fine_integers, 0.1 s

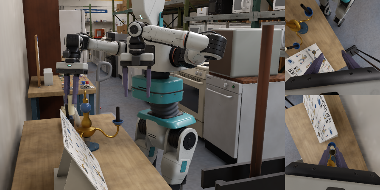R 560 22 282, 16 12 -98, 61 -79 0, 24. L 380 260 328, 0 0 -100, -71 71 0, 78. Base. Camera 1129 1210 597, -62 -76 -22, -77 63 0
56040,2179,28215,-28997,-9881,-2901,2395,38013,26000,32835,-11987,29022,-19,7790,0,0,0

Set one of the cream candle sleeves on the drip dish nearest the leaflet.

56230,2289,27135,-28984,-9844,-3021,1761,37986,25947,32870,-11991,29024,-47,7790,6,-2,0
